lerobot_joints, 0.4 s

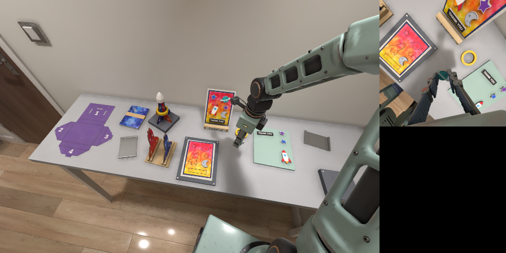R joints 4 31 29 118 -21 35 -42, 432 162 93, 1 6 -100, 99 -16 0, 28. Torso joints 414. Base. Camera -13 168 693, 55 27 -79, 45 -89 0
{"j1.pos": 4.2, "j2.pos": 31.0, "j3.pos": 29.2, "j4.pos": 117.6, "j5.pos": -21.1, "j6.pos": 34.7, "j7.pos": -42.3, "grip.pos": 20, "t1.pos": 413.9, "forward.pos": 0.0, "left.pos": 0.0, "turn_left.pos": 0.0}

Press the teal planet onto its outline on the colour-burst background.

{"j1.pos": -7.6, "j2.pos": 34.1, "j3.pos": 30.6, "j4.pos": 116.6, "j5.pos": -25.0, "j6.pos": 33.7, "j7.pos": -38.5, "grip.pos": 0, "t1.pos": 413.9, "forward.pos": 0.0, "left.pos": 0.0, "turn_left.pos": 0.0}
